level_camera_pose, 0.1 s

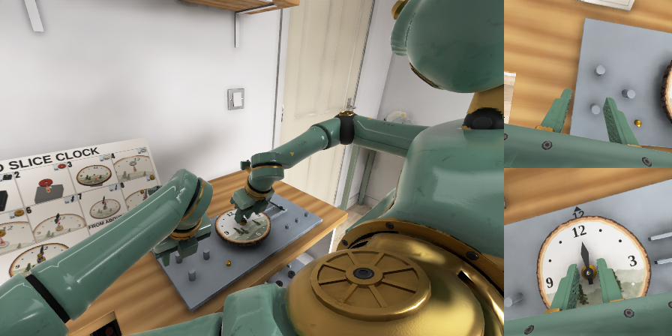R -16 414 576, -28 91 32, 76 1 65, 26. L -154 391 397, -24 92 32, 80 0 60, 45. Base. Camera 483, 1 41 91, 100 -3 0
R496603394472591532576501565026 L461598349476592532580500560045 B500500500

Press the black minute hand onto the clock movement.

R496602394
